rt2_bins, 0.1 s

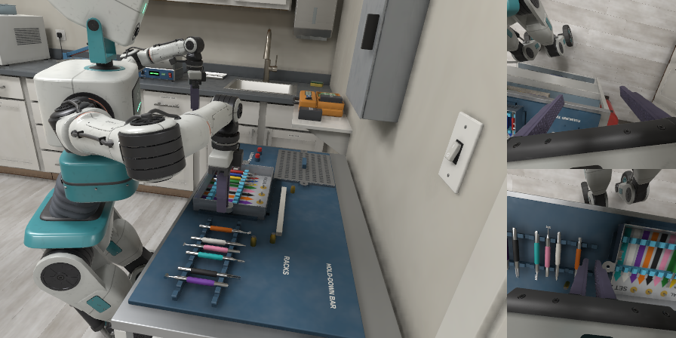R 363 -236 79, 0 1 -100, 35 94 1, 15. L 329 400 160, 0 0 -100, 0 100 0, 128. Base. Camera 246 -973 533, 23 88 -42, 97 -22 7

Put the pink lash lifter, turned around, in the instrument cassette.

0 123 110 128 128 128 128 225 128 128 128 128 128 128 0 128 128 128
